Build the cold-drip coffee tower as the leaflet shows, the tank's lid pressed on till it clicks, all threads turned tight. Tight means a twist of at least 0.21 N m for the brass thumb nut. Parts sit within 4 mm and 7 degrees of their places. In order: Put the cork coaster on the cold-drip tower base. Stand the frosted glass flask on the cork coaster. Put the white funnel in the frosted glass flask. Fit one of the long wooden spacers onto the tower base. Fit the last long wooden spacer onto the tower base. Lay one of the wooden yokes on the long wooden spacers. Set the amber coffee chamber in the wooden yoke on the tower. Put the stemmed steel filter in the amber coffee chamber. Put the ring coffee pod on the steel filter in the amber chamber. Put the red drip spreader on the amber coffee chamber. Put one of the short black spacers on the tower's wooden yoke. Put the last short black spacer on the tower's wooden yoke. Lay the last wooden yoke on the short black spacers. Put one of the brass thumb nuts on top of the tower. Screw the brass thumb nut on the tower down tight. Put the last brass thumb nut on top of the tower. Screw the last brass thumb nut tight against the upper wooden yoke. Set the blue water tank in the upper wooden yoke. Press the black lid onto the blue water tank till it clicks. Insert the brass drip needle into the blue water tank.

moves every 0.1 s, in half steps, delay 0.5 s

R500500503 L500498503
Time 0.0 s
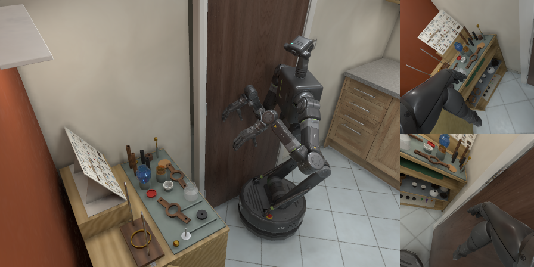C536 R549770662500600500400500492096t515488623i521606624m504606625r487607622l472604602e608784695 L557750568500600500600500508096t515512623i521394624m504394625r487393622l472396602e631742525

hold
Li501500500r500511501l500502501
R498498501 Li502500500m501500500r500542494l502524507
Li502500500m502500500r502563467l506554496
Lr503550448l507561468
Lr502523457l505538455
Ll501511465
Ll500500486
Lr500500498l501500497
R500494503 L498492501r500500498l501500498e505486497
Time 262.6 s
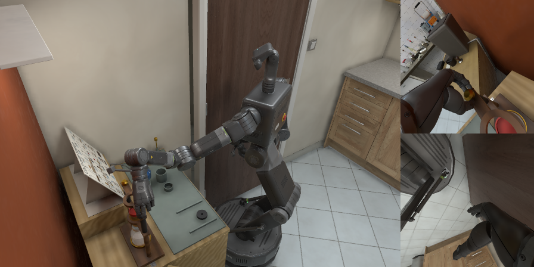C536 R585831641591542492467580550096t515488623i521606624m504606625r487607622l472604602e625774635 L438733441499600501470499595025t514474625i523434625m507434625r490460565l479461559e476725516

L500496500498624501500t498482494r500500497l500500498
L500496500500626500500r500500497l500500498
L500496500500626500500
L500496500501612502500t498482494r500499498l500499498
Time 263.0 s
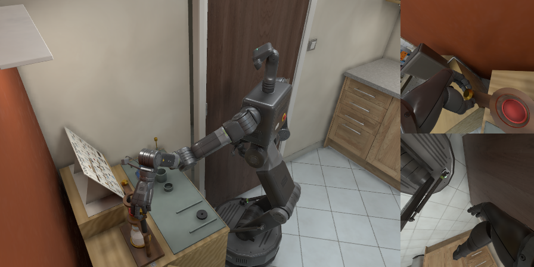C536 R585832641591542492467580550096t515488623i521606624m504606625r487607622l472604602e625774635 L438733442500600501536499593022t518471624i524434625m506434625r490460563l479461557e478731518

L498494501501586502500
L498494501501564502500
L498496501501556502500t497482495m499507498r499499499l500499499e524468451
L498496501501546502500t497486496i499505499m500505498e537480444
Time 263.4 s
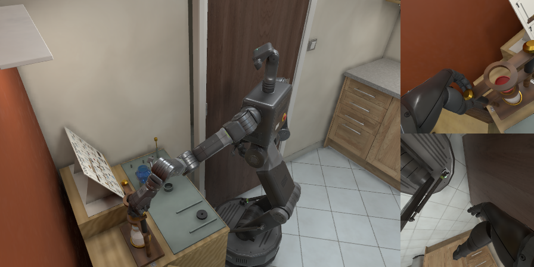C536 R585831641591542492467580550096t515488623i521606624m504606625r487607622l472604602e625774635 L438733442501600500593499537022t518471624i524435624m506434624r490460559l479461554e480729507

L498496501500494500500t499495499i500502500m500502500r500500499e525518477
L498496501500430500500t500501500i500499500m501500500r501501501l500501501
L497496502500388500500m500499500
L498496504502376499500t500501500i500498500
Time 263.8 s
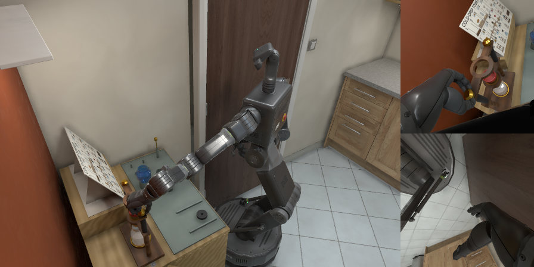C536 R585831641591542492467580550096t515488623i521606624m504606625r487607622l472604602e624774635 L438733442500600500597500476022t518472624i524435625m507434625r490459558l479460552e484721495

L499498506502374499500t501501500m500498500
L499498506500374500500i500499500
L499498506500372500500
L498498504500372500500i500501500
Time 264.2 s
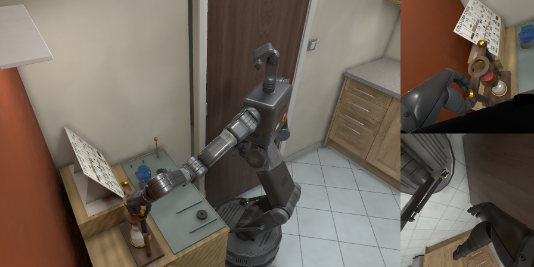C536 R585831641590542492467580550096t515488623i521606624m504606625r487607622l472604602e624774635 L438733441500600499597500476024t518473625i524434625m507434625r490459557l478459552e488724492

L500498503500372500500t499500500i499500500m500499500r500500502l501500502
L500498503499372498500t497497500m500502501r499500508l501501507
L500498503499372498500t497498499i500499500m499500500e464448518
L500496503499382498500t499492498i500503500m499503499r499500504l500500504e454426525
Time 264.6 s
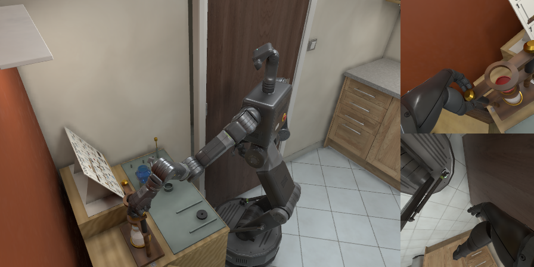C536 R585831641591542492467580550096t515488623i521606624m504606625r487607622l472604602e624774635 L438733441500600500584500555028t518476625i524432625m507432625r491460558l478460553e485734505

L500494503499458498500t501485496i500507499m499506497r500499498l500499498e469458529
L498496504499548498500t502480494i499509498m500509497r500500497
L501496502500606500500t502482495r500500497
L501496502498622501500t502482495i499508498m500509497r500500497l501500498
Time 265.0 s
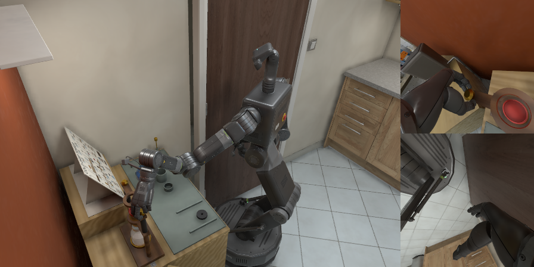C536 R585831641591542492467580550096t515488623i521606624m504606625r487607622l472604602e625774635 L438733441499600501515499599028t517475625i523433625m507432625r491460561l479460555e481734512

L500496500498626501500l501499498
L498496501498626501500r500500497l500499498
L498496501498626501500l500500498
L498496501498624501500t501482495i499507498m500507498r500499497l500500498
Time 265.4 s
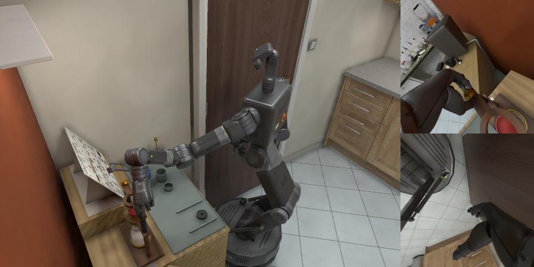C536 R584831641591542492468580550096t515488623i521606624m504606625r487607622l472604602e625774635 L438733442500600501483499599023t515471624i524434625m506434625r490459563l479460557e475727517

L498496501500626500500t501483495i499506498m500506498l500499498
L500496503500622500500t500484495r500499498l500499498
L500496503501602502500i499505499m500505498r500499498
L500496503501576502500t499485496e525464438
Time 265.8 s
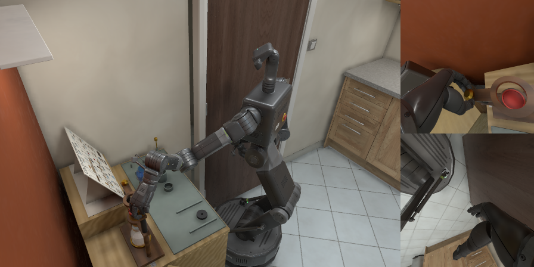C536 R585831641591542492467580550096t515488623i521606624m504606625r487607622l472604602e625774635 L438733442500600501561499579022t515472624i524435625m506435625r490459560l479459555e478731515

L500496503500558500500r499499499
L498496504500552500500m500504498
L498496504500548500500t499486496r500499500e535476446
L498496504502530499500
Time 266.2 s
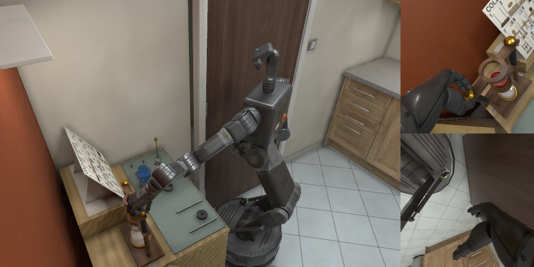C536 R585831641591542492467580550096t515488623i521606624m504606625r487607622l472604602e625774635 L438733441501600500600499509022t516472624i524435625m506435625r490459557l478459552e482725502

L500498503t498486496i499505498
L500496503502502499500
hold
Lt498486496
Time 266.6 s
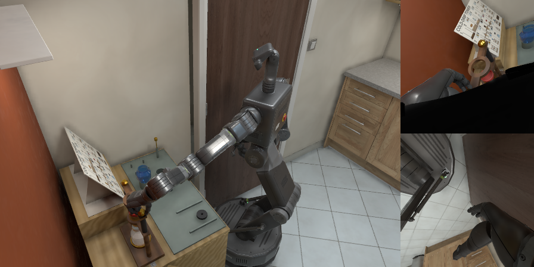C536 R585831641591542492467580550096t515488623i521606624m504606625r487607622l472604602e624774635 L438733441500600499594500465023t516472624i524435625m506435625r490458556l478458551e486719492

L498496504500470500500t499493498i500503499m500502499
L498498504500426500500t500501500i500499500m500499500
L498498504500390497500
L499498506502376499500t501501500i500498500m500498500
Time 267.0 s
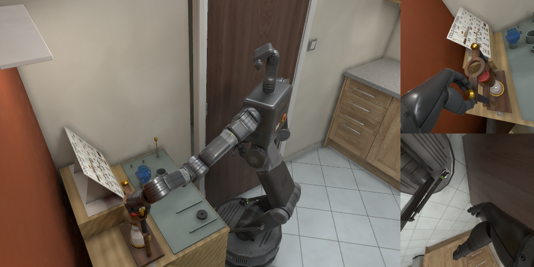C536 R585831641590542492467580550096t515488623i521606624m504606625r487607622l472604602e624774635 L438733441500600500588500452023t516472624i524435625m506435624r490457556l478458551e490718487

L499498506502372499500t501501500i500498500m500497500
L499500506502372499500m500498500
L501500504502374499500t501500500
L500500503500374497500
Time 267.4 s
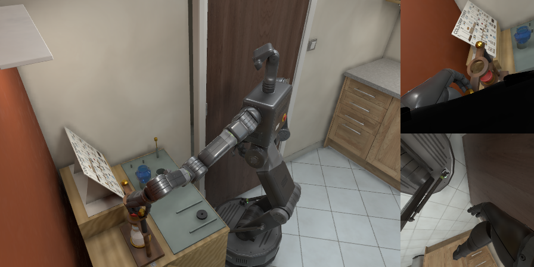C536 R585831641590542492467580550096t515488623i521606624m504606625r487607622l472604602e624774635 L438733441499600499595501470024t515474624i524434625m506435624r490457556l478458551e488722491

L500498503499374498500i500499500m500499500r500501502l500501501
L498496504499372498500t499499500m501499501r500502507l500502506
L498498504499372498500t499495500i500504500m501503501r500502510l501502508
L501498502499374498500i500504501e457430519
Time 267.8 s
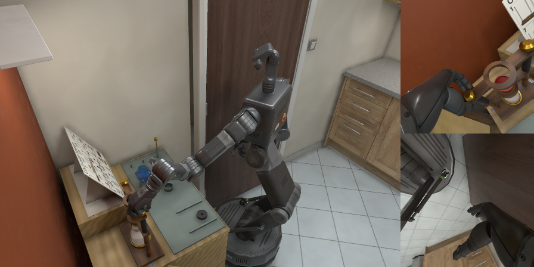C536 R585831641591542492467580550096t515488623i521606624m504606625r487607622l472604602e625774635 L438733441499600500587500550029t515476624i524432625m506432624r490457556l478458551e485734505

L501496502499432498500m500504500e466448529
L498496504499524498500t501495499i499500500m500502499
L500498503499594498500t502488497i499503498m499505498r500500497l500500498
L502498503498620501500t502486496i499505498m500506497
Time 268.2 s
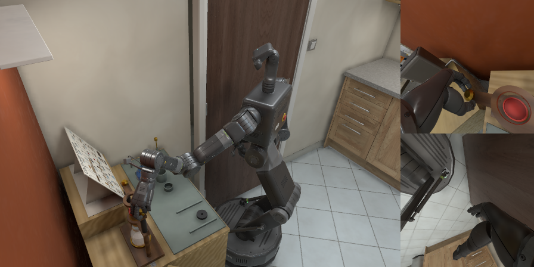C536 R585831641591542492467580550096t515488623i521606624m504606625r487607622l472604602e625774635 L438733441499600501521499598030t516476624i524431625m506431625r490458559l478460553e481734513

L501496502498624501500l501500497
L501496502498626501500t499486496i499506499m500507498r500500497l501499497
L498496501498626501500t499485495i499506498m500507497
L498496501498624501500t498485495r500500497l500500498
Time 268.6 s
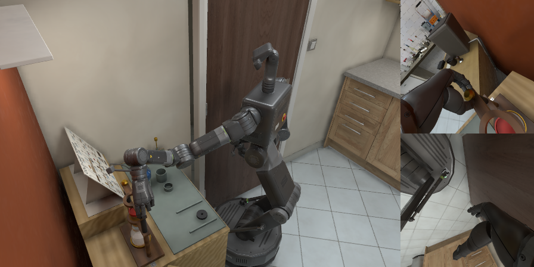C536 R585831641591542492467580550096t515488623i521606624m504606625r487607622l472604602e625774635 L438733441500600501478499598025t514473625i524434626m506433626r490459566l479461559e475726517

L498496501500624500500r500500497l500500498
L500496503500626500500t495483495m500506498l500500498
L501496502500610500500t492482494r500499497l500499498
L500496500501584502500i500505499m500506498l500499498
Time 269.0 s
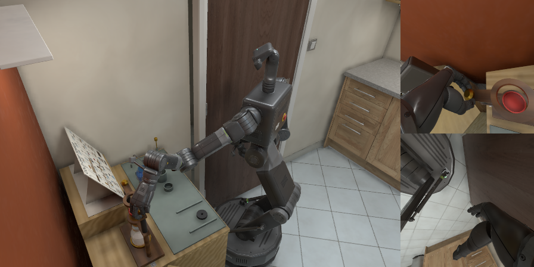C536 R585831641591542492467580550096t515488623i521606624m504606625r487607622l472604602e625774635 L438733442500600501556499583023t517472624i524435625m506434625r490460563l479460556e478732516

L500496500500564500500t488482494m500507498
L500496500500554500500t487483494r499499499l500499499e524468451
L499496498500550500500e539476441
L497498500500536500500t488485495i499504499m501507497r499499499
